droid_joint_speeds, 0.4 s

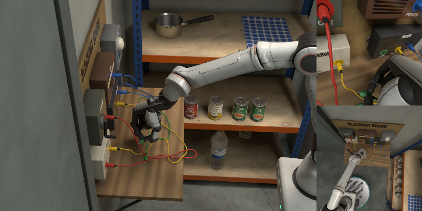R joints 9 16 105 -8 35 28, 682 -52 72, 2 37 -93, 76 -61 -23, 0, tips 24 51 155, 26 79 157, 9 64 89, -15 61 80, -31 59 72. Torso joints 481. Base. Camera 492 1005 1160, 10 -75 -65, -99 -14 1

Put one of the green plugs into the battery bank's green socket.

[-0.12, 0.08, -0.15, -0.89, 0.20, 1.11, 1.00, 0.000, 0.000, 0.000, 0.000, 0.000, 0.000, 0.000, 0.000, 0.000, 0.000, 0.000, 0.000, 0.000, 0.000, 0.000, 0.000, 0.000, 0.000, 0.000]
